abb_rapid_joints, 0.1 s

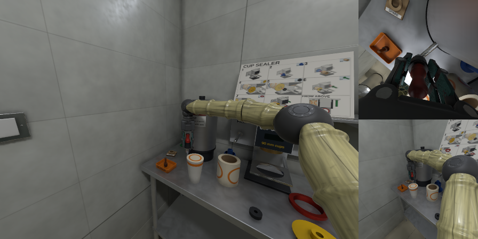R joints 123 9 65 65 128 88 44, 853 75 167, -1 0 -100, 8 -100 0, 40. Torso joints 396. Base. Camera 142 15 477, 96 16 -22, 16 -99 0
MoveAbsJ [122.9,8.5,64.8,65.2,127.6,88.3,44.0], vmax, fine, tool0;
g_MoveTo 39.9;
Set_torso [395.7];
Set_base [0.0,0.0,0.0];

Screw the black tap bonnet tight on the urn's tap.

g_MoveTo 76.1;
Set_base [0.3,0.0,0.0];
